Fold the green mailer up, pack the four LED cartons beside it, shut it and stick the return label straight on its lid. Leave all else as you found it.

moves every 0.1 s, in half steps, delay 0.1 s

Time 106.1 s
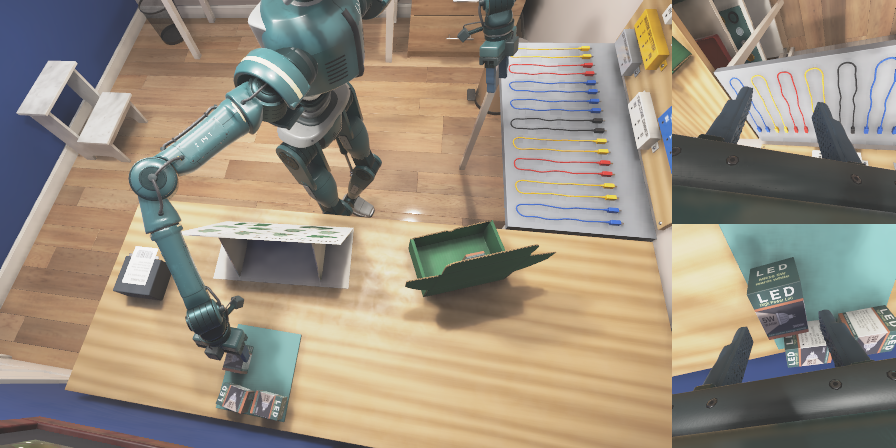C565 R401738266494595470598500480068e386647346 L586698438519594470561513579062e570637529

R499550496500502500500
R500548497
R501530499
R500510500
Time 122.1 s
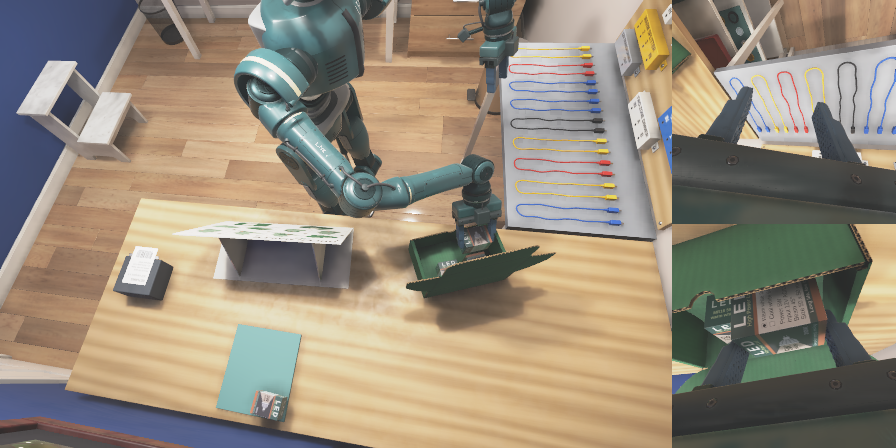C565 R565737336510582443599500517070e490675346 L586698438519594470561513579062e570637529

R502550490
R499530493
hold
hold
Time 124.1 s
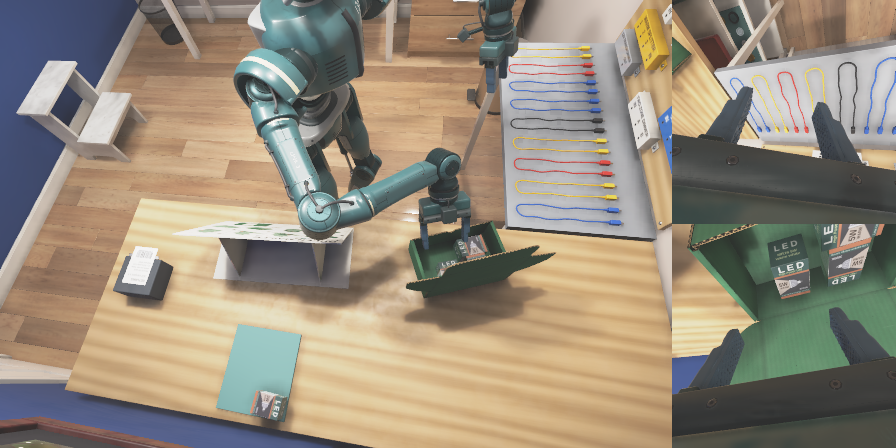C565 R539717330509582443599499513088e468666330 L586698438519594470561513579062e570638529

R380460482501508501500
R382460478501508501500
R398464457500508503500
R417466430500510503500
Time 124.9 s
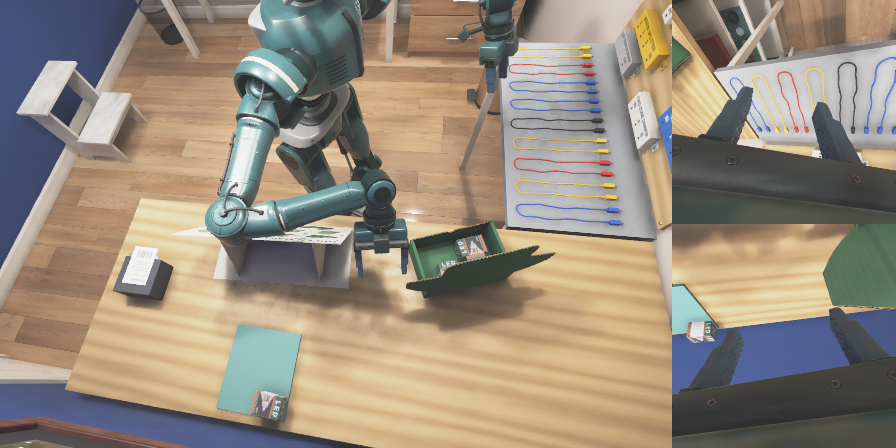C565 R499701305501582443600500501088e426656325 L586698438519594470561513579062e570638529

R436500392500514500500
R436508392500516500500
R436510395497516500500
R434512397497514500500
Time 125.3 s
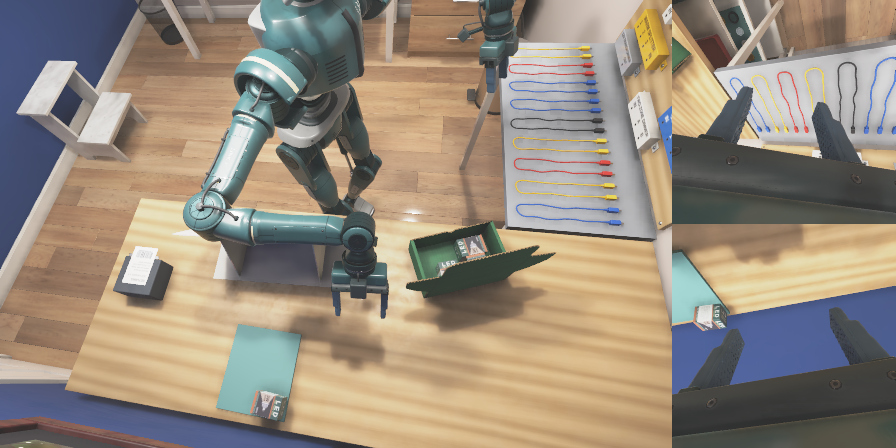C565 R485701281494582444599500490088e415655328 L586698438519594470561513579062e570638529

R427520406500512500500
R420530419500510500500
R407542434499508499500
R399550447499506499500
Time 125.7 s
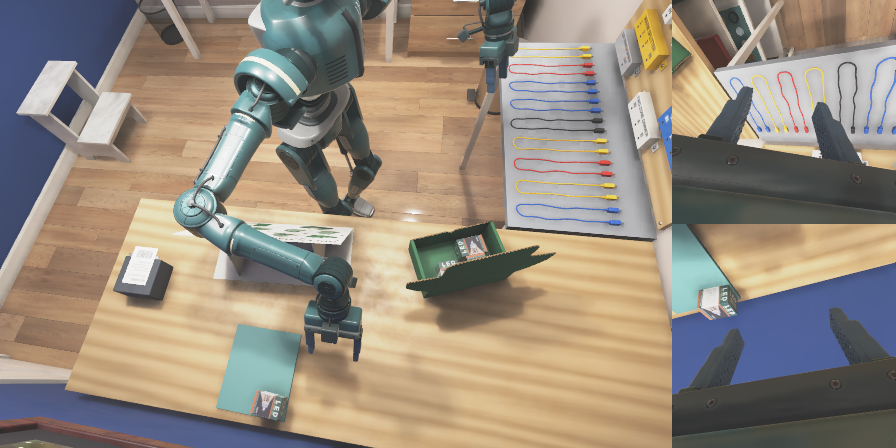C565 R469707262490582444598500482088e410654330 L586698438519594470561513579062e570638529

R396552452500504500500
R398552454500504500500
R398552454
R396552452500504500500
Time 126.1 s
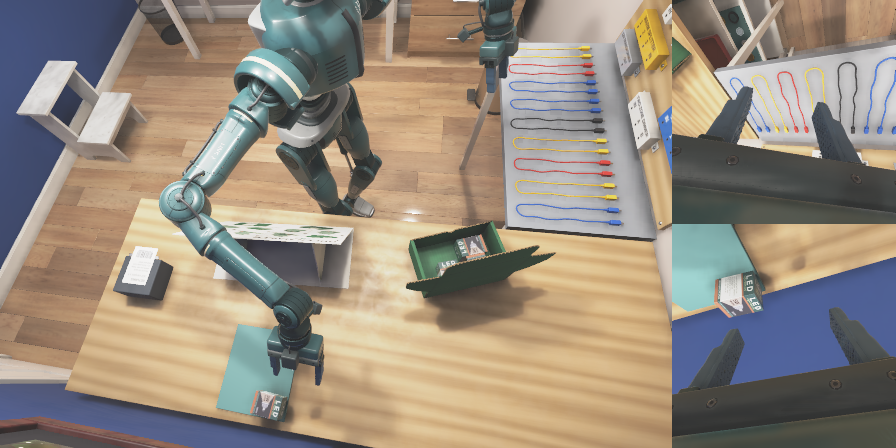C565 R446718252488582444598500478088e402653334 L586698438519594470561513579062e570638529

R401554454
R412554460
R447534476
hold
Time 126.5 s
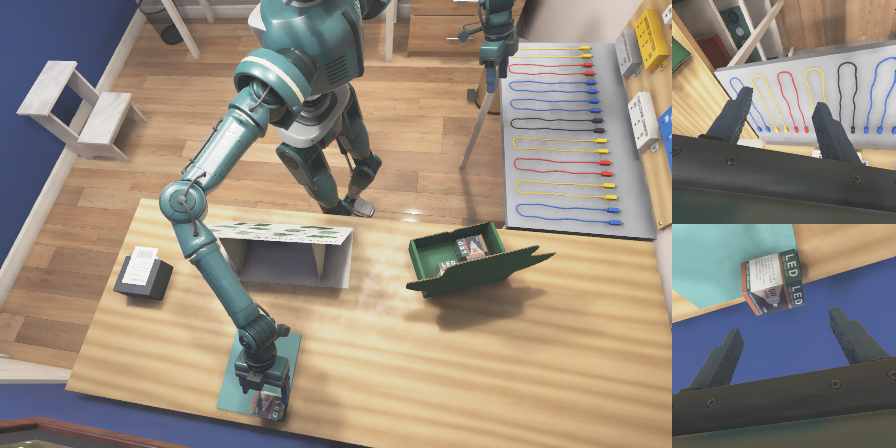C565 R426729242487582445597500477088e401653334 L586698438519594470561513579062e570638529

R501500501
hold
hold
hold
R496524484
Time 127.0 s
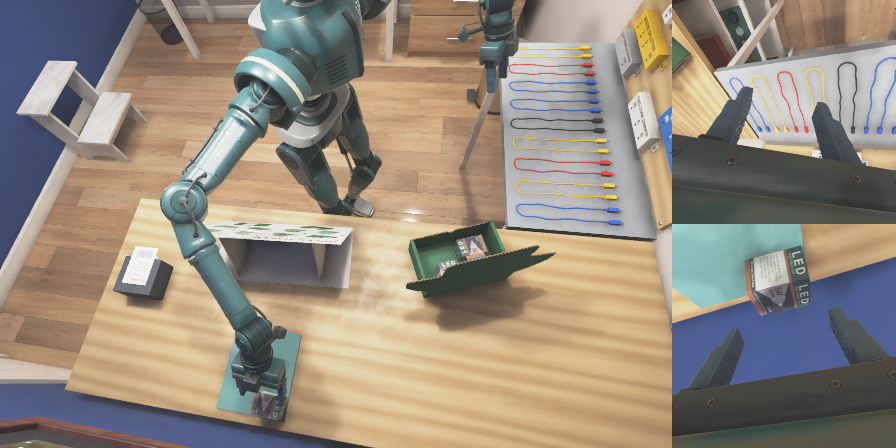C565 R425729242487582445597500477088e401653334 L586698438519594470560513579062e570638529

R494546470
R494558467500502500500
R492556472e550530480
R493552479
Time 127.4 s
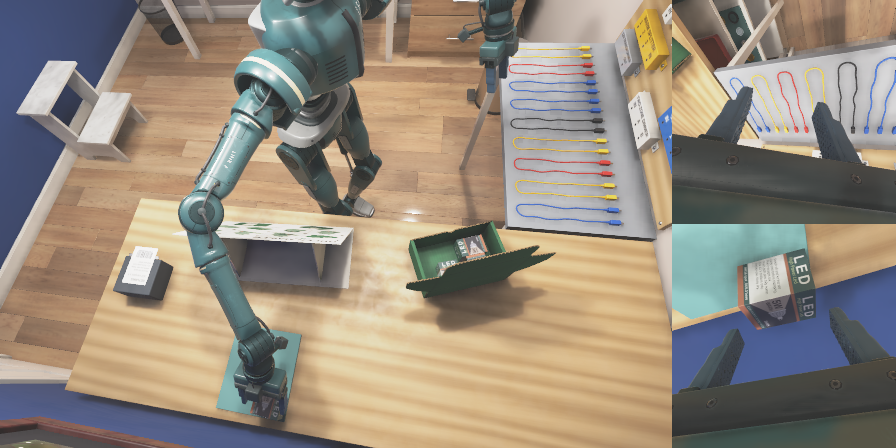C565 R424739237487582445597500476088e408658331 L586698438519594470561513579062e570638529

R498544483
R497532491
hold
R500500500
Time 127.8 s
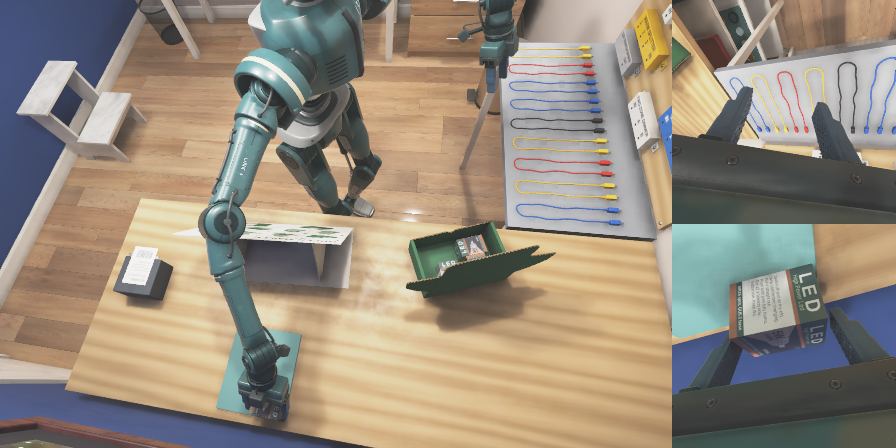C565 R423747234487582445597500476088e417664328 L586698438519594470561513579062e570637529

R501498501499500499477
R500500500
hold
hold
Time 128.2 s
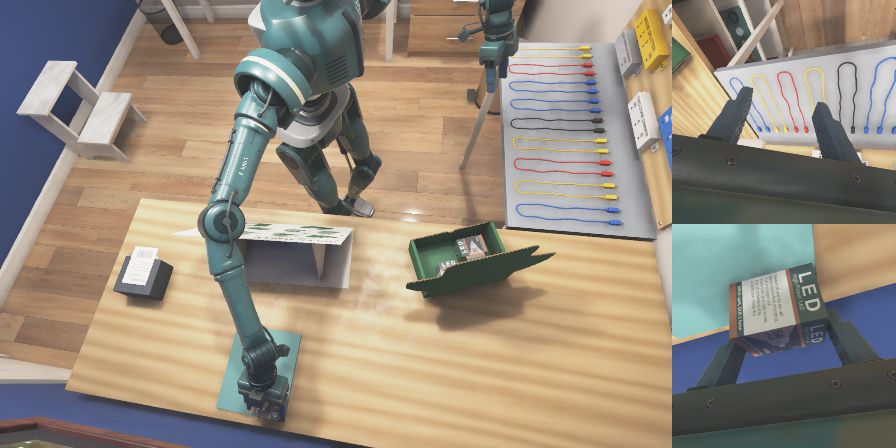C565 R423747234487582444597499476074e416664328 L586698438519594470560513579062e570637529

hold
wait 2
R500500500501500501494
hold
hold
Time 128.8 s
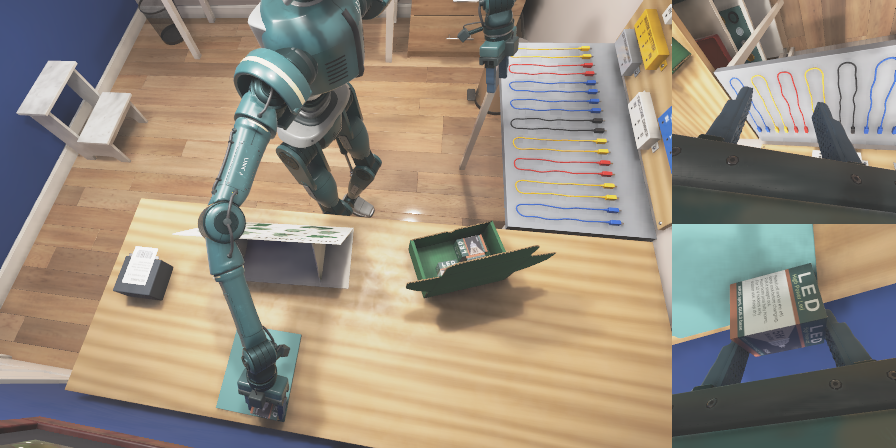C565 R423747234487582444597500476070e416664328 L586698438519594470560513579062e570637529

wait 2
R501466504
R503430509
R508408517
R521408527500498500500
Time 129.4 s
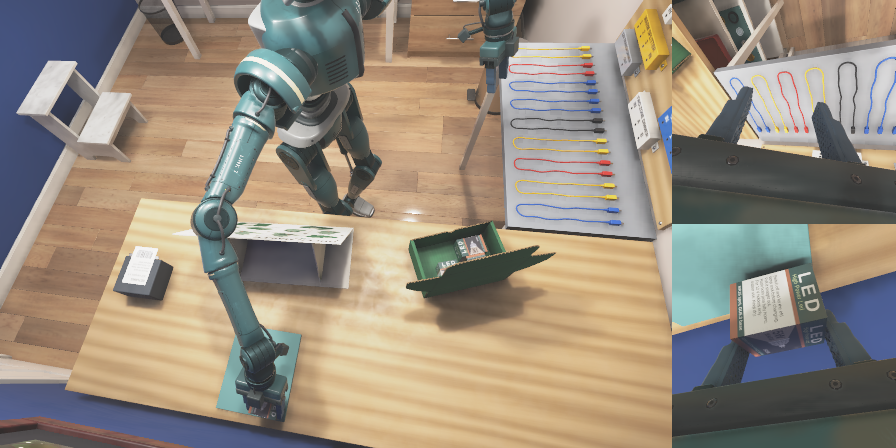C565 R424740234486582444597500476070e412660329 L586698438519594470561513579062e570637529

R553422538
R584440550500498500500
R602450555500496500500
R603452556
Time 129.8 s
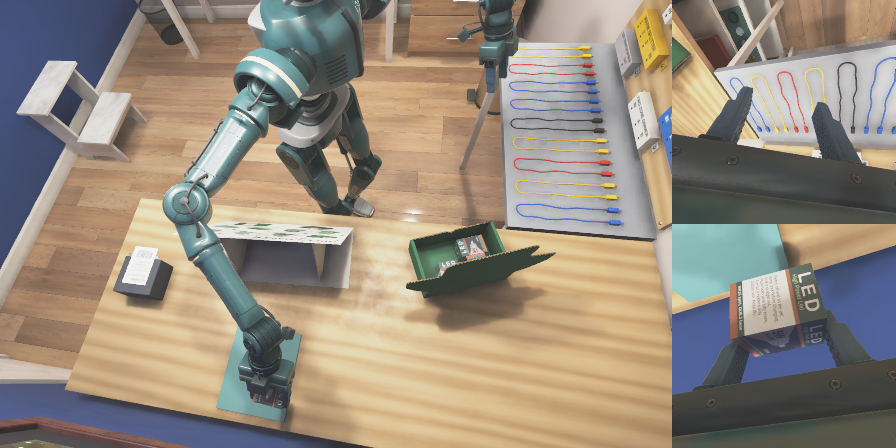C565 R434723242487582444597500478070e403653333 L586698438519594470560513579062e570637529

R603452556500496500500
R602452557
R602452557
R602454557501496501500
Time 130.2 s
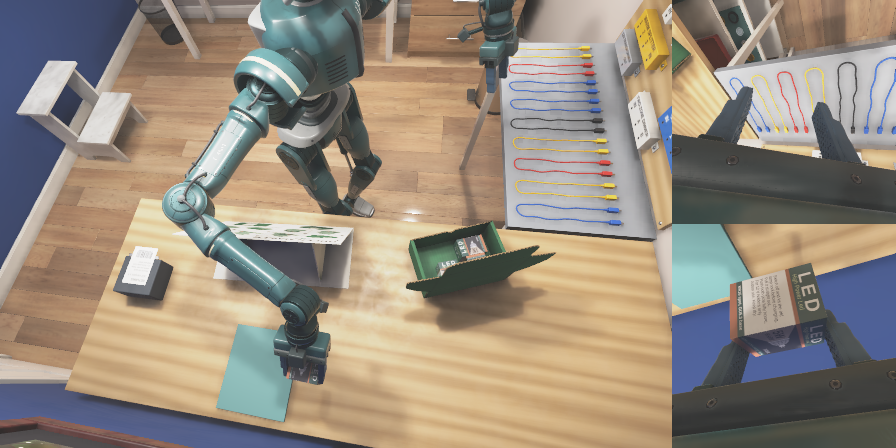C565 R456712255489582443598500480070e404653332 L586698438519594470560513579062e570637529

R595460564501492501500
R586466576500492500500
R576476591500488500500
R568484601501486499500e519496491
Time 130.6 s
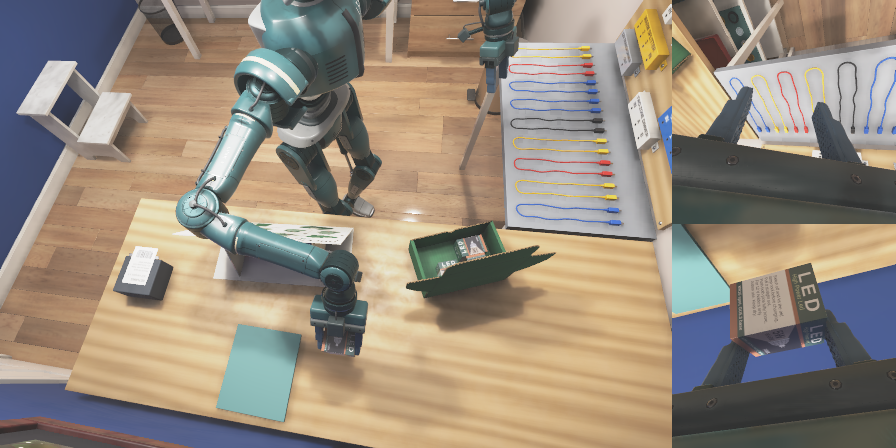C565 R476703269491582443599500484070e412654329 L586698438519594470560513579062e570637529

R565490606501484499500e524496491
R565492606500484500500e536500488
R563500606501486501500
R563506606501486501500
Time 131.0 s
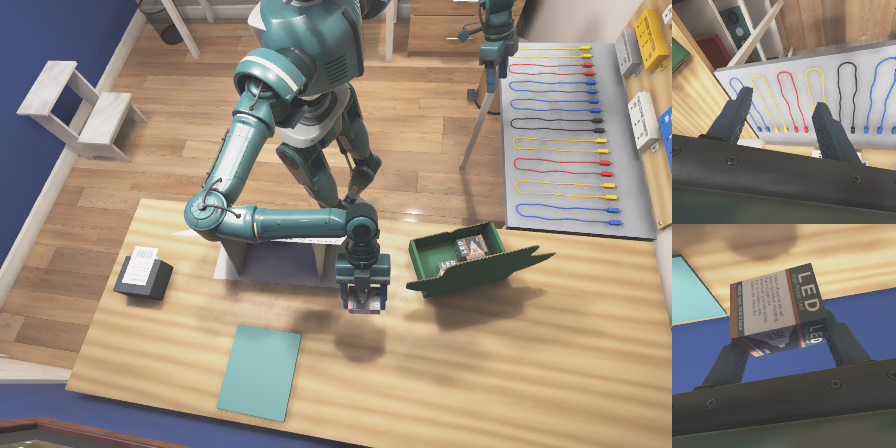C565 R491700291498582442600499495070e417654327 L586698438519594470560513579062e570637529

R560518606501488501500
R558530605500490500500
R560538598500490500500
R566540584501488499500e586522498
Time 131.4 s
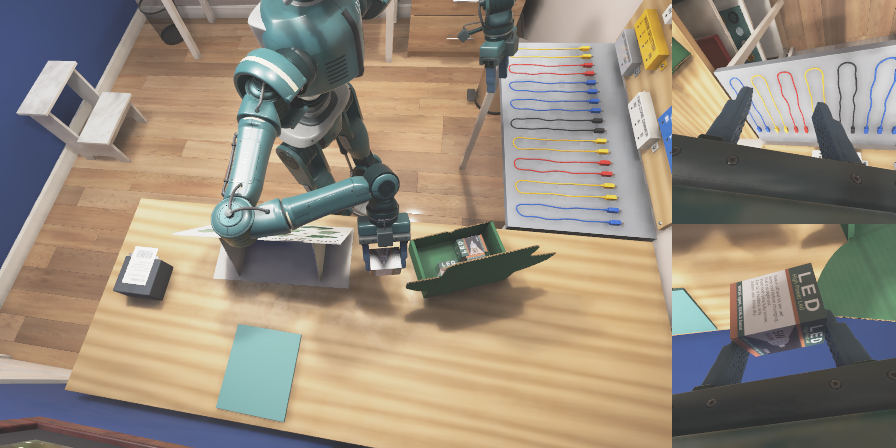C565 R504704314502582442600500504070e431657324 L586698438519594470560513579062e570637529

R579546557503488500500e592520503
R593552530500490500500
R600558518500490500500
R599558516501490499500
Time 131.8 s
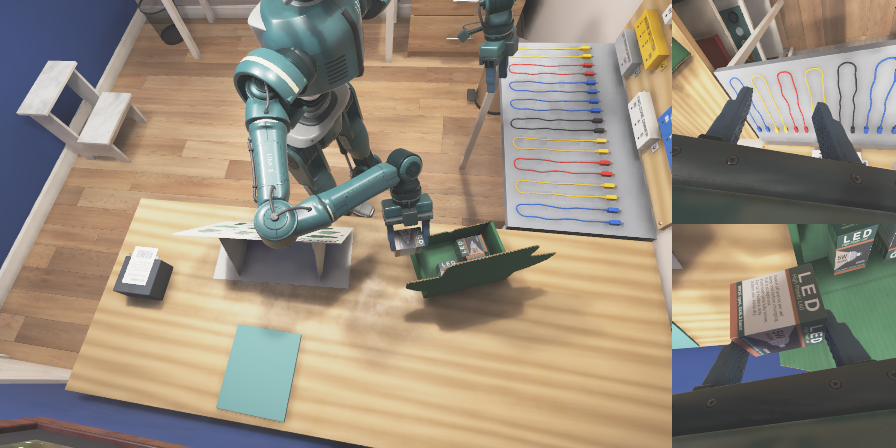C565 R521714327507582443599500512070e451662325 L586698438519594470560513579062e570637529

R593552516501492499500
R582550513
R549562508
R517576503
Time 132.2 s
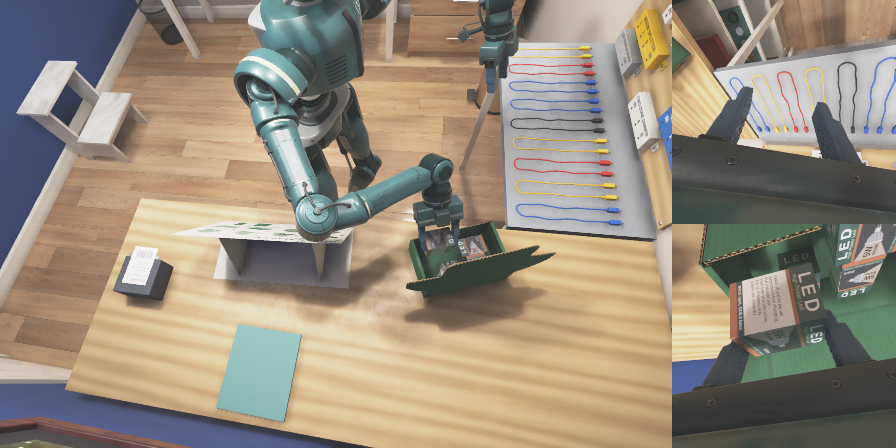C565 R541725331509582444599500516070e468668331 L586698438519594470560513579062e570637529

R500578497
R499570493
R500560492500498500500
R502550490
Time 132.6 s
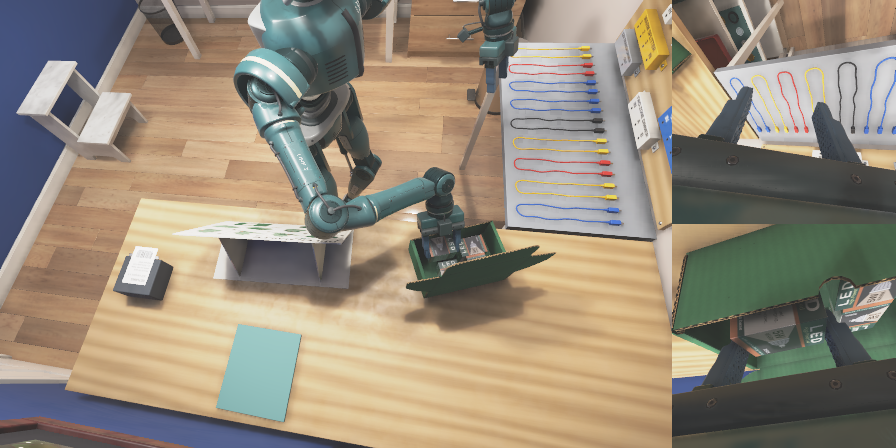C565 R543741331510582444599500517070e471675334 L586698438519594470561513579062e570637529

R500530494
hold
R500500500
hold
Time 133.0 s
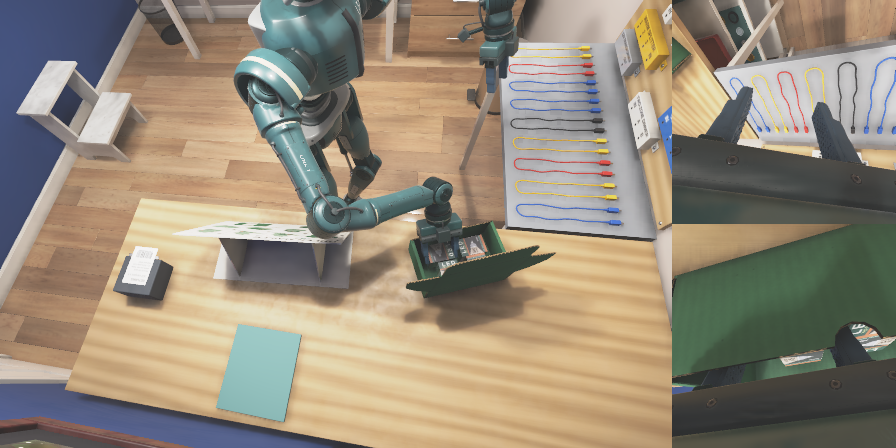C565 R543748330510582444598500518070e471678335 L586698438519594470560513579062e570637529

R500500500500500500510
hold
hold
hold
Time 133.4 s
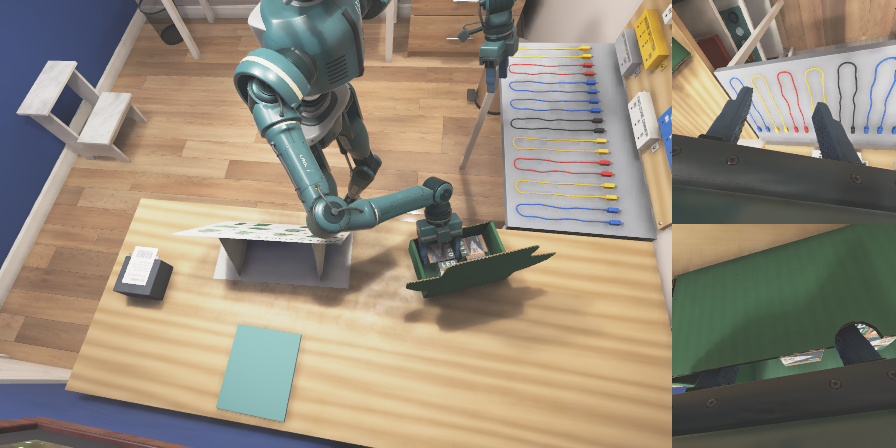C565 R544748330510582444598500518080e471678335 L586698438519594470560513579062e570637529

R500492500
R498458504
R498418510500500500520
R500394503500498500500
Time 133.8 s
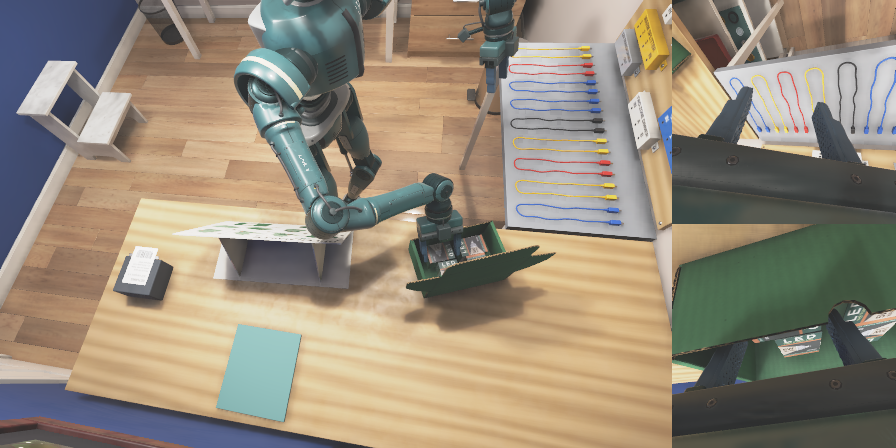C565 R543742330510582444598500518081e471677334 L586698438519594470560513579062e570637529

R504388496499492501500 L500494497499500499538
R507384502497476503500 L503462480500504492500
R511384514497462503500 L508428462500508483500
R512384521497454503500 L508410454500510480500
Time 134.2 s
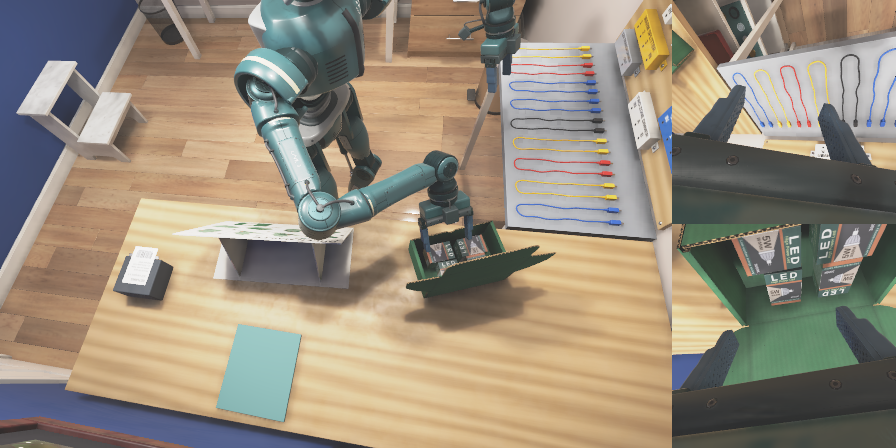C565 R545718332517581444595501530100e468666330 L586692435522593470563510577080e570636528

R512384521496452504500 L508410451500508480500
R514382523496452504500 L510410452500508480500
R514384523496454504500 L510410452498510480500e494454459
R514382523494454503500 L510410452498510480500
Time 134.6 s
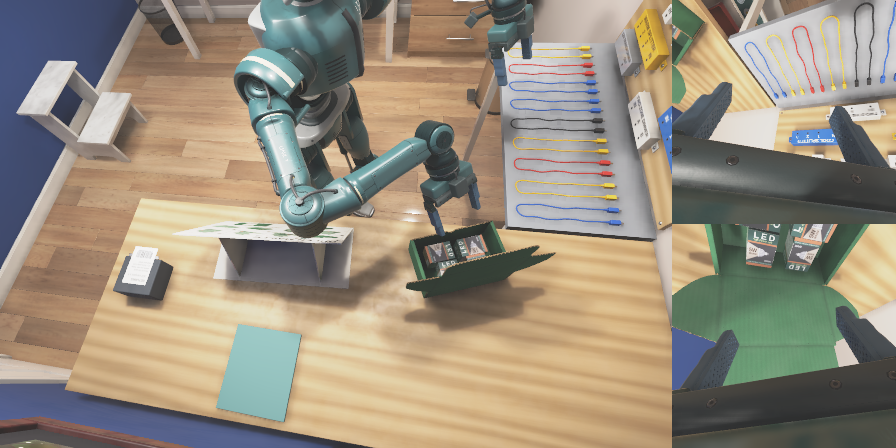C565 R547692336533580451579505561100e463654327 L589673425534589468568501573100e571628518

R514382523494454503500 L508410454499510479500
R514382520496454504500 L508410454499510479500
R514384520496452504500 L510418455499508482500
R514384523496452504500 L505450470500504489500
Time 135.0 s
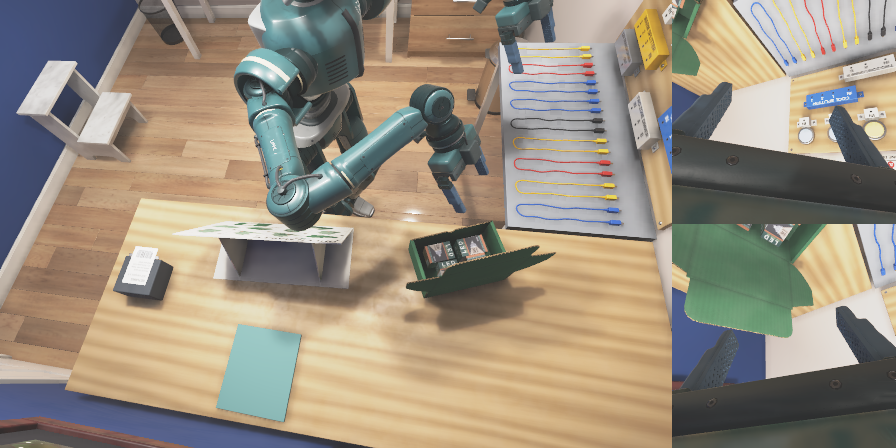C565 R550666341547580462553509584100e461643327 L591653414544582464573490568100e569618510

R514390523497456503500 L502482490
R508430514499472501500
R504476504
hold
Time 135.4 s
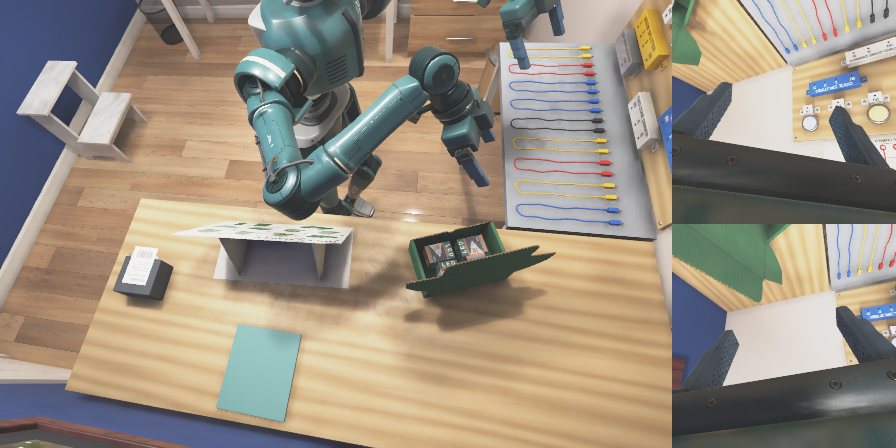C565 R552648345553580474529512595100e461636328 L591649412546581464573488567100e568616506

hold
R500502500
hold
R500502500
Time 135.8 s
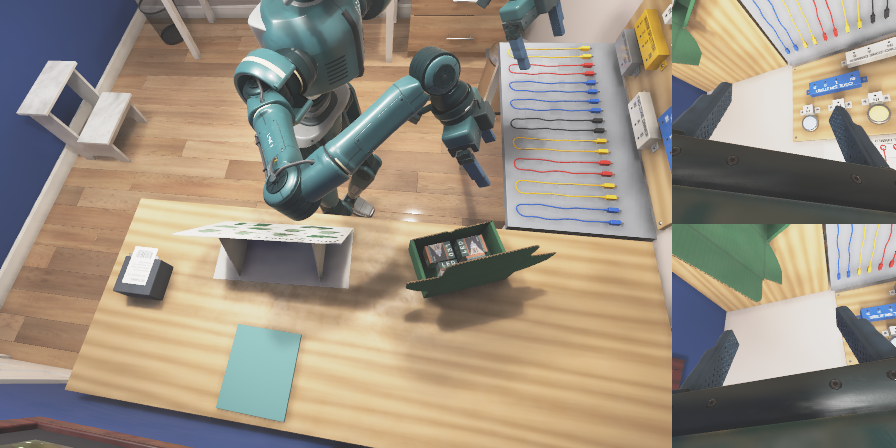C565 R552648345554580473530512595100e461636328 L591649412546581464573488567100e568616506

hold
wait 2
B501501498
B502504493
B505508486
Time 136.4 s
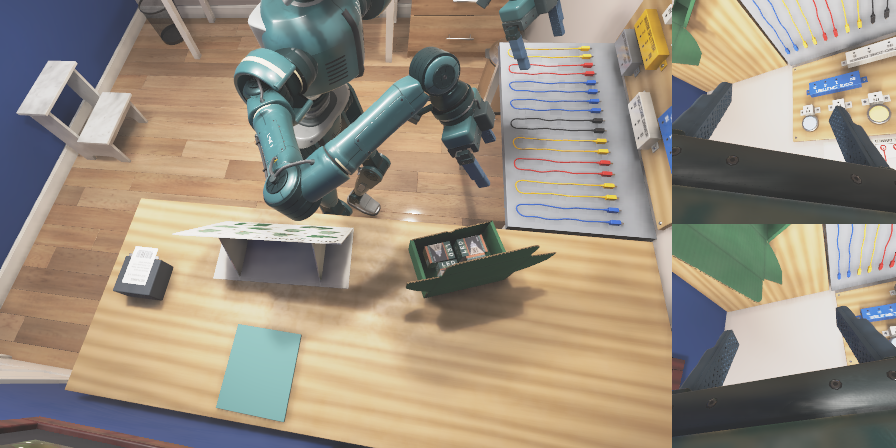C565 R552648345553580473530512595100e461636328 L591649412546581464573488567100e568616506

B508513478
B511517471
B513521464
B515524458
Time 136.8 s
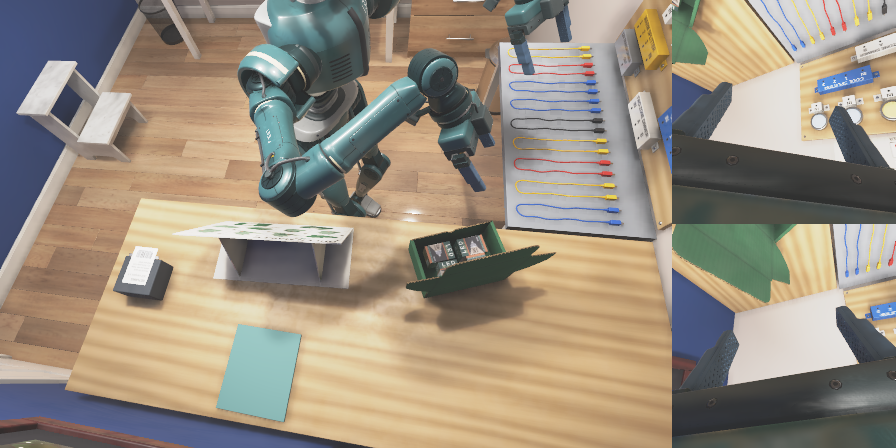C565 R550648342552580470536512593100e459636331 L593649406544581461577488562100e576616502

B518527452
B520530447
B521533443
B522534440
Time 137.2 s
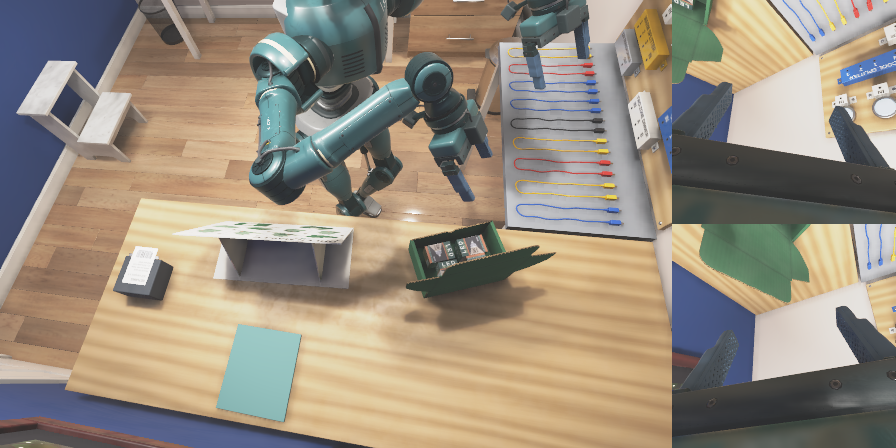C565 R546648336547580463548512587100e454636338 L598649394538581455585488551100e594616490

B524535437
B525536436
R501502498 B525537435
B525537435
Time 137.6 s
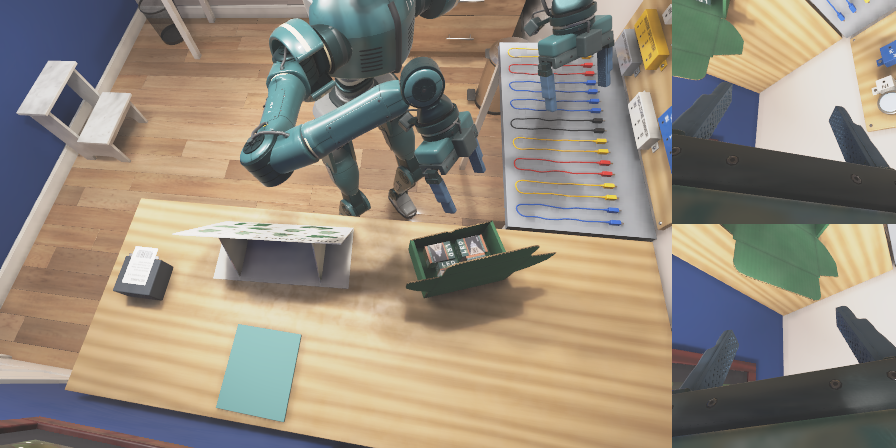C565 R539648329539580455564512576100e449636348 L600649376529581449593488534100e615616472

B524536436
B523535438
B522533440
B521531445
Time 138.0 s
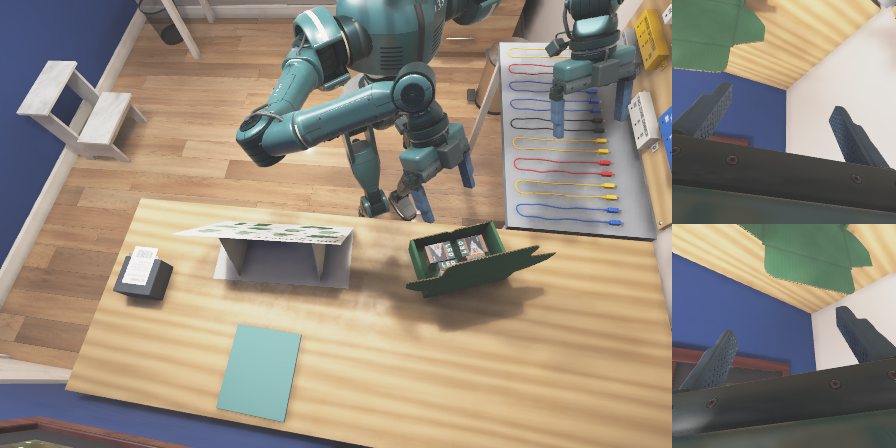C565 R530648323530580448577512563100e445636359 L600649358519581445598488515100e632616449

B519529449
B517526454
B515522460
B512519467
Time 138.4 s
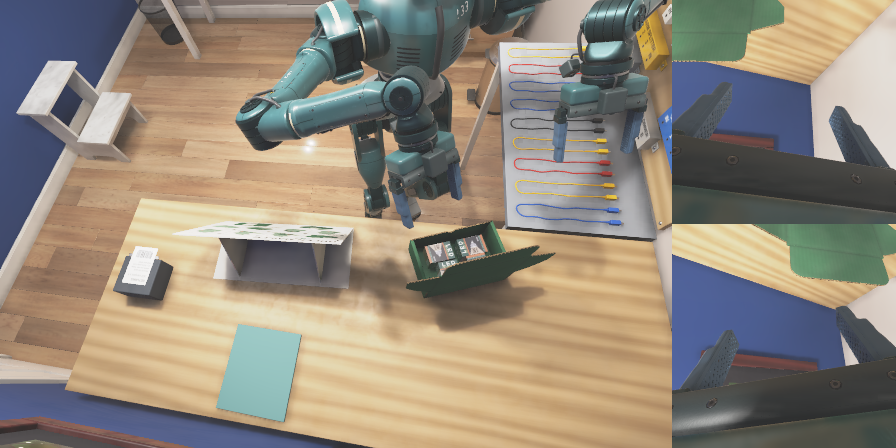C565 R523648320522580444586512550100e444636369 L597649343510581442599488500100e643616428

B509515474
B506511481
B504507488
hold
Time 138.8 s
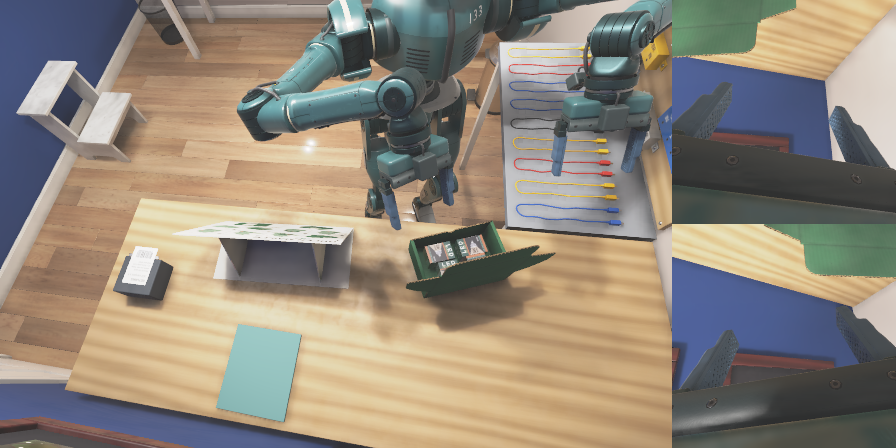C565 R518648319517580443590512543100e444636374 L594649336505581442599488492100e647616416

hold
hold
hold
hold
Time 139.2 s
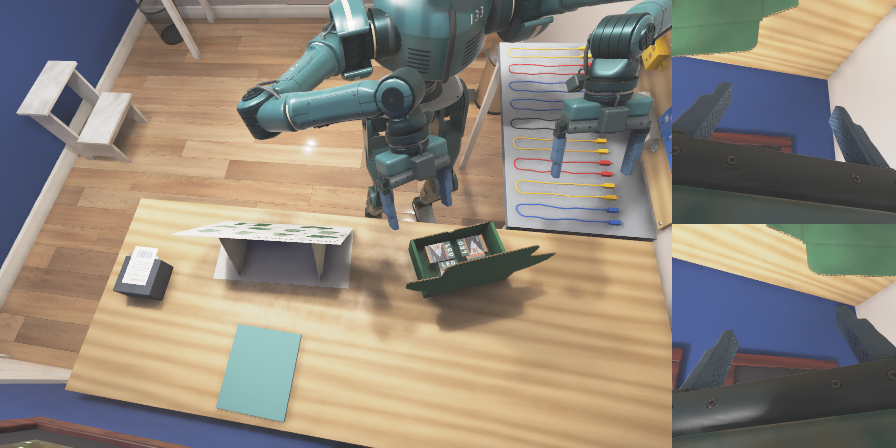C565 R518648319516580443590512542100e444636374 L594649335505581442599488491100e648616415

hold
R500504500 L500504500
R500512500e500512500 L500512500e500512500
R500524500e500524500 L500524500e500524500
R500534500e500534500 L500534500e500534500
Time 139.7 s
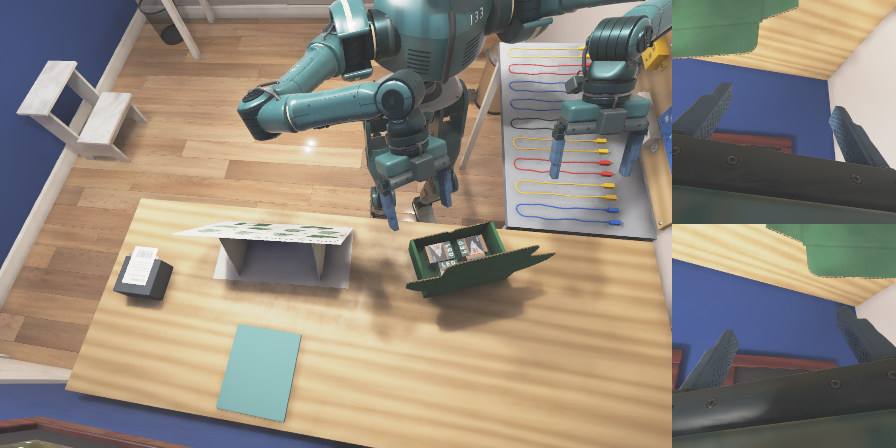C565 R518650319516580442590512542100e444637374 L594651335505581442599488491100e648617415

R500542500e500540500 L500542500e500540500
R500552500e498548500 L500552500e502546500
R500552500e498548500 L500550500e502546500
R500544500e500544500 L500544500e500544500
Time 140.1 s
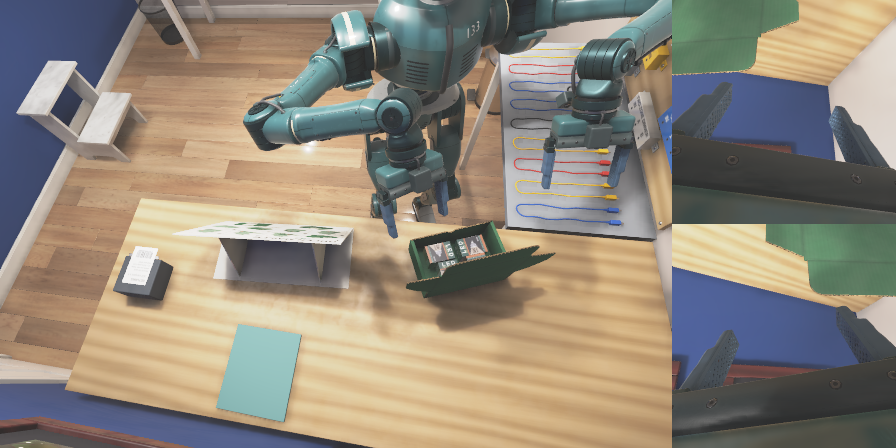C565 R518660319516580443590512542100e444645374 L594661335505581442599488491100e648625415

R500544500e500542500 L500544500e500544500
R500540500e500542500 L500542500e500542500
R500540500e500542500 L500542500e500542500
R500542500e500542500 L500540500e500542500
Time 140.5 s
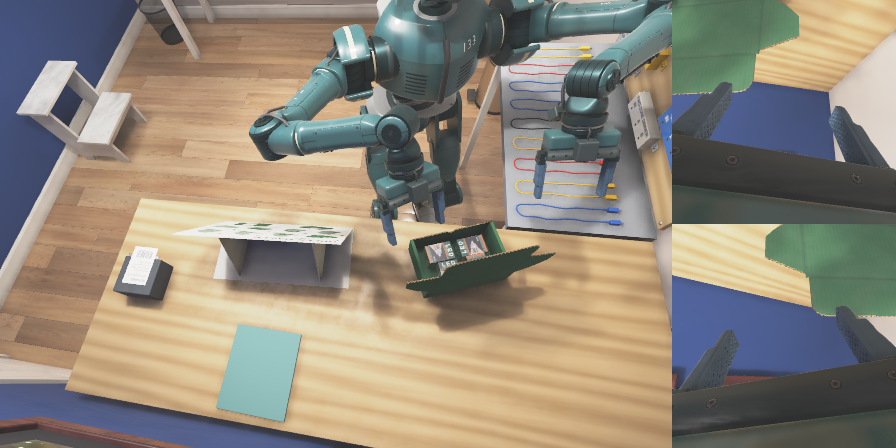C565 R518669319516580442590512542100e444655374 L594670335505581442599488491100e648635415

R500544500e500542500 L500542500e500542500
R500540500e500540500 L500540500e500540500
R500540500e500540500 L500540500e500540500
R500538500e500540500 L500540500e500540500
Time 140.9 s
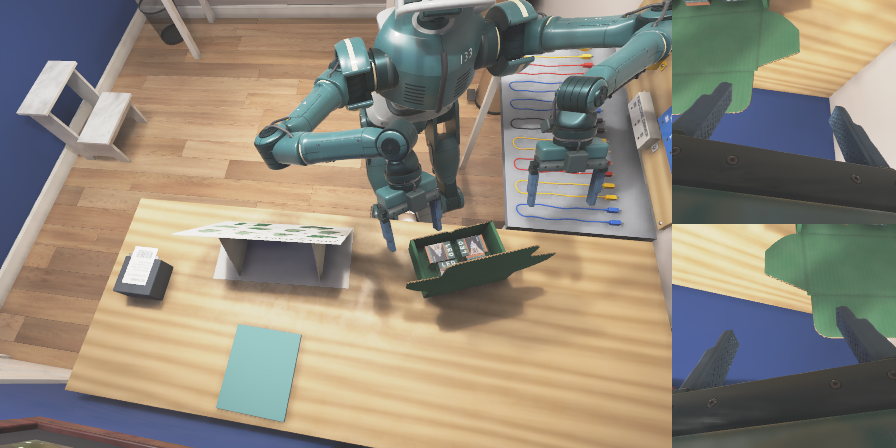C565 R518679319516580443590512542100e444664374 L594679335505581442599488491100e648644415

R500540500e500540500 L500540500e500540500
R500538500e500538500 L500538500e500540500
R500540500e500540500 L500538500e500540500
R500540500e500540500 L500540500e500540500
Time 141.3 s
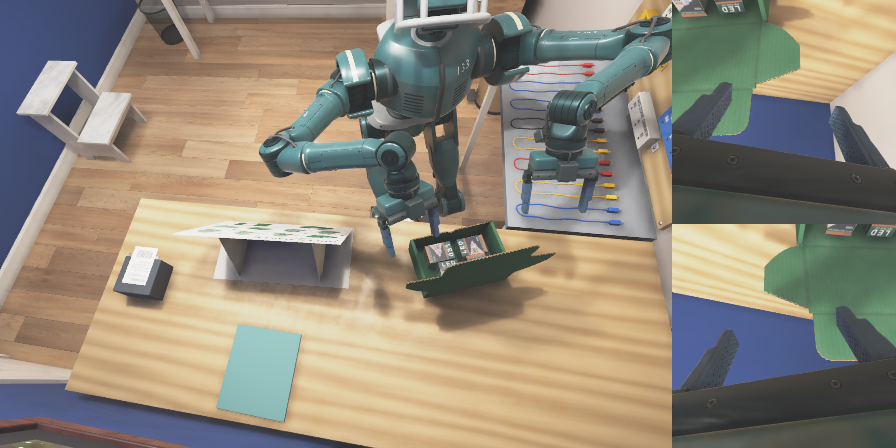C565 R518687319516580442590512542100e444672374 L594688335505581442599488491100e648652415

R500540500e500540500 L500540500e500540500
R500534500e502538500 L500534500e498538500
R500524500e504532500 L500524500e496532502
R500512500 L498512500e498518502
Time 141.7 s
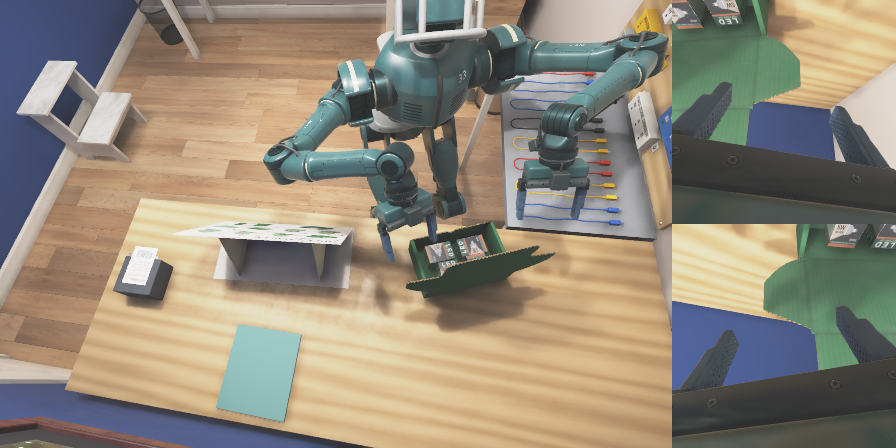C565 R518695319516580443590512542100e444681374 L594696335505581442599488491100e648661415

hold
L500500500
hold
hold
R502502494504498500484 L500504494502502502484
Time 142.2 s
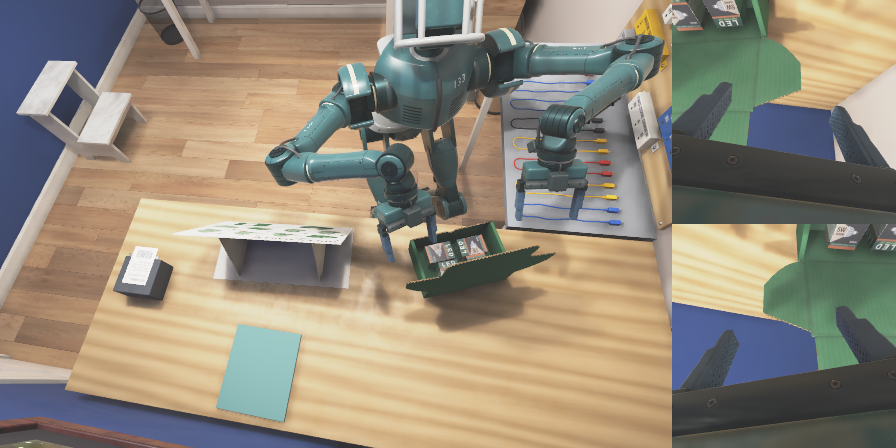C565 R518696319516580442590512542100e444683374 L594697335505581442599488491100e647663415

R507512468518488500500 L501512468516518506500
R515526440534478499500 L503524440530532509500
R519542440534482501500 L502540434532528509500
R519550458524490505500 L497552448526518503500
